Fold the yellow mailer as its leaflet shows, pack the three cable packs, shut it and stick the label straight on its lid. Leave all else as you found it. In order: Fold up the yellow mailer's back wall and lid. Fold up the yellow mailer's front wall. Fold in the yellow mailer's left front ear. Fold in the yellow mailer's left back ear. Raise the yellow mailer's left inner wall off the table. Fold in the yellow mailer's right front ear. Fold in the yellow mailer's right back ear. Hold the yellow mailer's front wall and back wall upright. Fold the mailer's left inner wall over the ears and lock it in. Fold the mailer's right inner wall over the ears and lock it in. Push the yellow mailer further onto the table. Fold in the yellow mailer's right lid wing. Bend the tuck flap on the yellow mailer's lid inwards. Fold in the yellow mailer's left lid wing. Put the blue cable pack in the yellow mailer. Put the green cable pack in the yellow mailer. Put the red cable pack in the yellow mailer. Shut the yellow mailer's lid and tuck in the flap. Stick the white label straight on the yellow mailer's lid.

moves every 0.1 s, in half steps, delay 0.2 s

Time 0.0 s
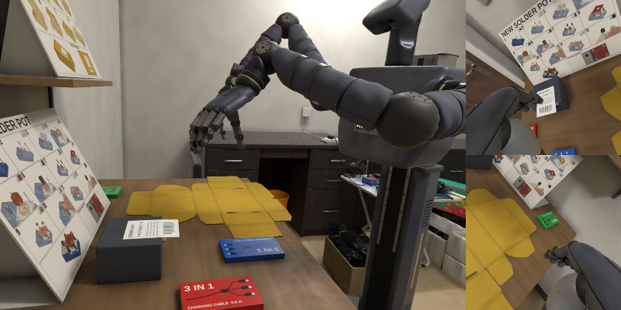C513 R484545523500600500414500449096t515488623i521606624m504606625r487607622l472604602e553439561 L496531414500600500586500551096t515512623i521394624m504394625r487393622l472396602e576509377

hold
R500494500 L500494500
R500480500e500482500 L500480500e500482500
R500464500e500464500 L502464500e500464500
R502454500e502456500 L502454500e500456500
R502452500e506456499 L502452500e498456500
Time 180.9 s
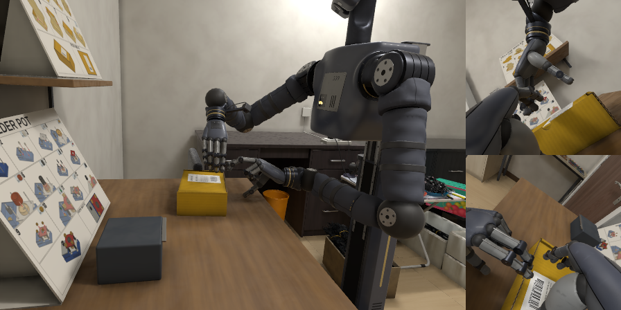C513 R496558478503600499503498400096t519487623i521604625m504607625r487602622l472602604e517535573 L511571476415553494553585504092t515503625i524392622m506401625r490460566l479461559e599565405

R478474575 L491444426504502499500
R478480575 L485460415503504497500t500501500
R480486574l501499501 L481472408505504497500
R480488574 L478476405507504496500
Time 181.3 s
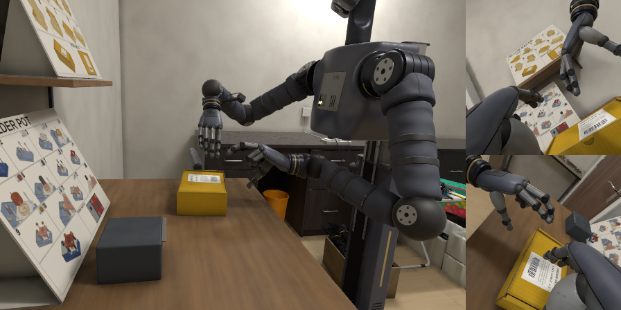C513 R491551493503600498503498400096t515488623i521604625m504607625r487607622l472604602e520529584 L511557462416554495554584504096t515512623i524393624m506394625r490460566l479461559e600559392

R480488572l501499501 L478478405507504496500e509422414
R480486572l500501500 L478480405505504497500e510414420
R482488572 L478480405505504497500e514410429
R480488574 L478478405507504496500e519406438
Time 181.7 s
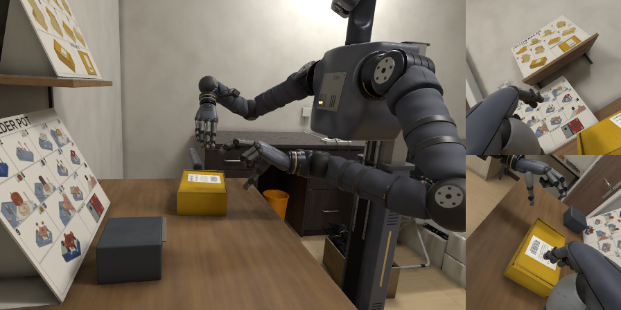C513 R486547512503600498503498400096t515488623i521604625m504607625r487607622l472603603e525524595 L506551439418557502557582506096t515512623i523394624m506394625r490460566l479461559e602544373

R484490557 L483484426e517426457
R494496526 L492492465502500500500
hold
L500502500
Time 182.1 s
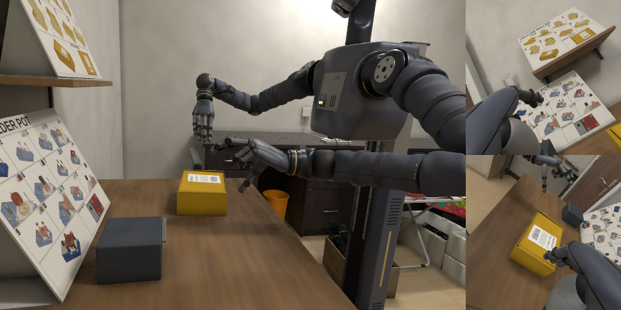C513 R483544525503600498503498400096t515488623i521604625m504606625r487607622l472603603e531519603 L502547422419558506559581508096t515512623i523394624m506394625r490460566l479461559e606525359

hold
R500500500
hold
L502500501
hold
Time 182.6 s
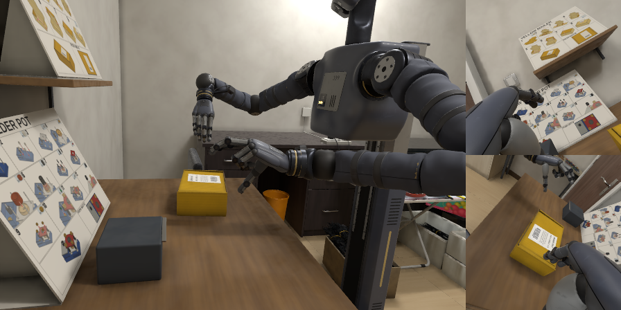C513 R483545525504600499503499400096t515488623i521604625m504607625r487607622l472603603e531518603 L502547421419558506559581509096t515512623i523394624m506394625r490460566l479461559e606524359

hold
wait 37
R495508470500498502500t500511501i500494500m500493500r500494500l500495503
R491518443502496501500t500517501i500488500m500487500r500488500l500490505
R488520431502496501500t500516501i500487500m500487500r500488500l500490505
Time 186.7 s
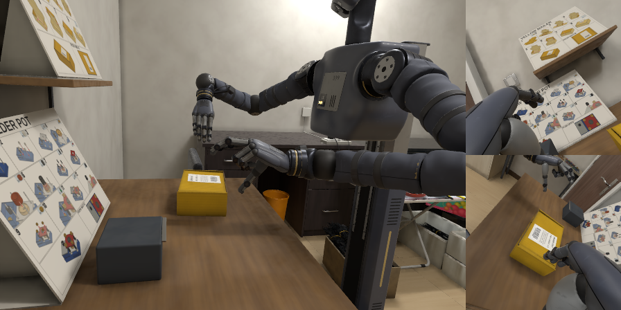C513 R483545525504600499503499400096t515488623i521604625m504607625r487607622l472603603e531518603 L503547422419558506559581508096t515512623i523394624m506394625r490460566l479461559e606524359

R486520431502496501500t500513500i500488500m500488500r500488500l500489504
R489520433500496502500t500514500i500487500m500488500r500488500l500489502
R489520435500496502500t500513500i500487500m500488500r500488500l500488501
R489520435500496502500t500512500i500488500m500488500r500488500l500489500
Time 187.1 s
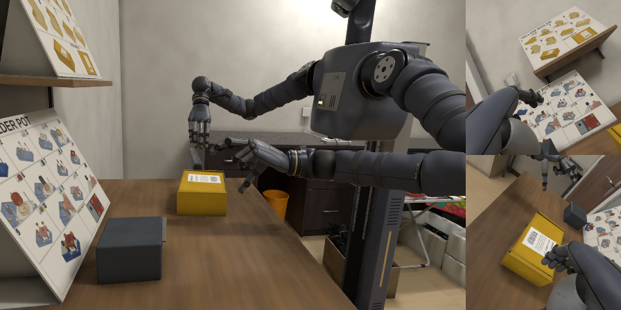C513 R480549512503600501506500400071t515505624i521590625m504592625r487593622l472592608e523524592 L502547421419558506559581509096t515512623i523394624m506394625r490460566l479461559e606524359

R491520436500496502500t500503500i500495500m500488500r500488500l500496500
R492518440500498502500t500502500i500495500m500495500r500495500l500496500
R493518444t500502500m500495500r500495500l500497500
R494516448500500502500
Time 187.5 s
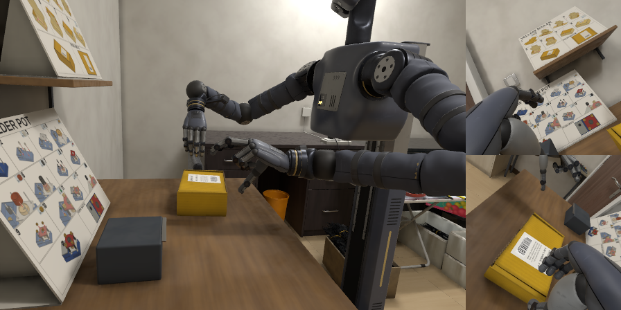C513 R478554497502600501510501400042t515519624i521575625m504577625r487578622l472578609e517528581 L502547422419558506559581509096t515512623i523394624m506394625r490460566l479461559e606524359

R495516452m500498500
R497516453
R497516453t500503500i500498500m500499500
R496516458t500499500i500501500m499500500
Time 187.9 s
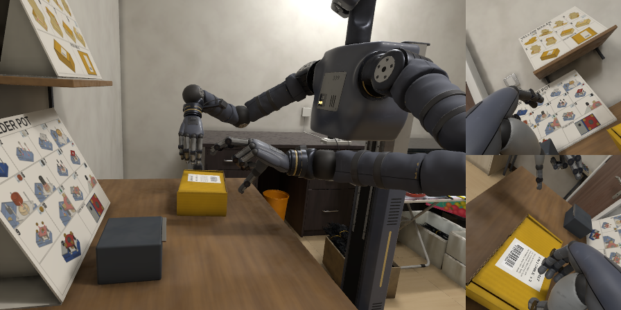C513 R476558485501600502510502400037t515521624i521573625m504572625r488573622l472575609e513530571 L503547422419558506559581509096t515512623i523394624m506394625r490460566l479461559e606524359

R498518466t499500500i501500500m499500500
R499520478t500499500i500501500m500501500
R500524490
R500524498
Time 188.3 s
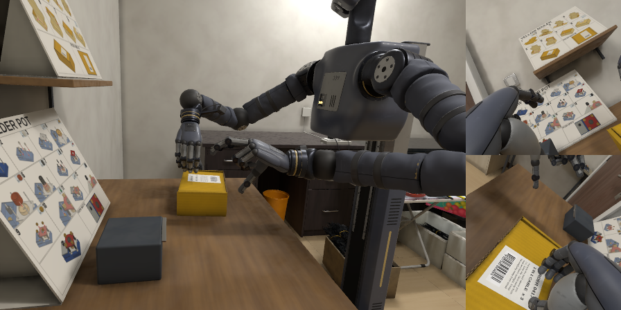C513 R476561476501600502510502400036t515521624i521573625m504572625r488573622l472575609e511532563 L503547422419558506559581509096t515512623i523394624m506394625r490460566l479461559e606524359

R500522502
R500520502
R500522502m500500501
hold
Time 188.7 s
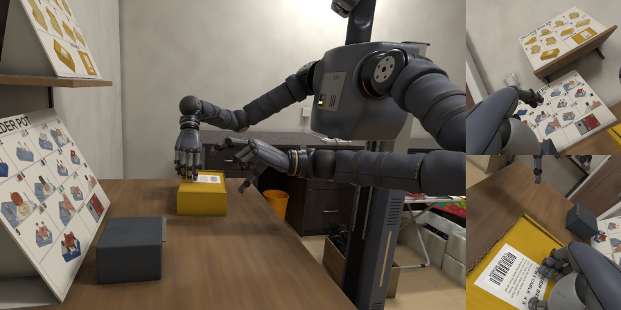C513 R476566475501600501510501400036t515521624i521573625m504572625r488573622l472575609e512534562 L503547422419558506559581508096t515512623i523394624m506394625r490460566l479461559e606524359

Rt500501500m500501501
Rt500506499i500499500
Rt501509499i500497500m500500501
hold
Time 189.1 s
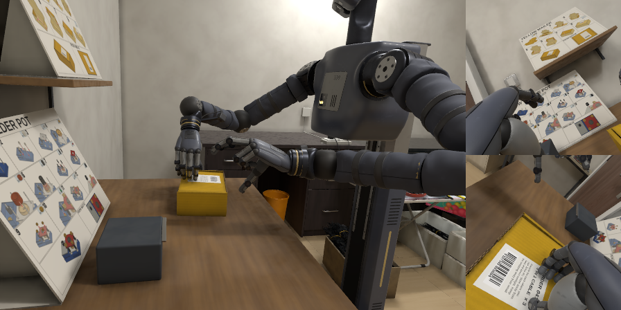C513 R476566474500600501510501400036t515520624i521572625m504571624r488573622l472575609e512534562 L503547422419558506558581508096t515512623i523394624m506394625r490460566l479461559e606524359

Rt501508499i500497500m500499500
Rt500503500
Rt499500500i500499500m500501501 L498500500
Rt499497501i500500501
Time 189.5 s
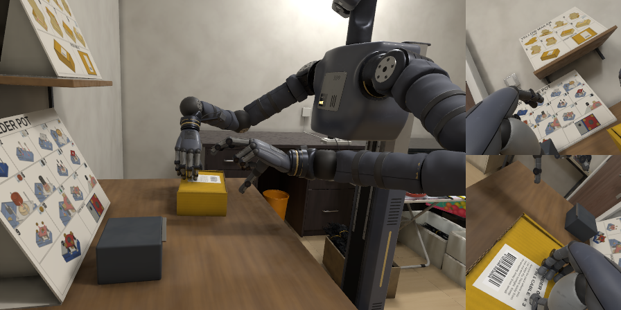C513 R476566474500600500510500400029t516527623i521570625m504570624r488573622l472575609e513534562 L503547422419558506558581509096t515512623i523394624m506394625r490460566l479461559e606524359

R499520506505500495500
R497520507504498491500t499496501
R496520507506498488500i500501500m500502501
R496520507506500488500t499496500
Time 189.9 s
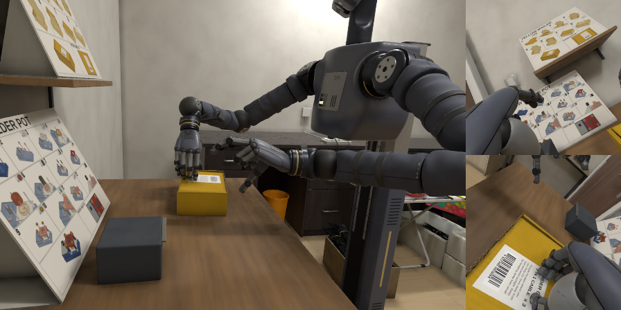C513 R476566474501600500510500400028t516527624i521570625m504570624r488573622l472575609e512534562 L503547422419558506558581509096t515512623i523394624m506394625r490460566l479461559e607524359

hold
Ri500501500
hold
hold
